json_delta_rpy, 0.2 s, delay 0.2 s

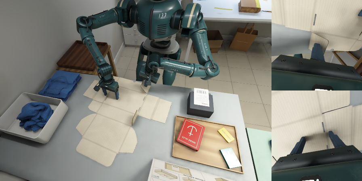R 532 -125 16, 12 0 -99, 0 -100 0, 80. L 396 65 54, 0 -23 -97, 2 -97 23, 0. Base. Camera 914 294 734, -52 -32 -79, -42 91 -9

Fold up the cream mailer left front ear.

{"left": {"position": {"x": 0.2, "y": -4.1, "z": -10.0}, "rotation": {"roll": 0.4, "pitch": -0.3, "yaw": 0.0}}}
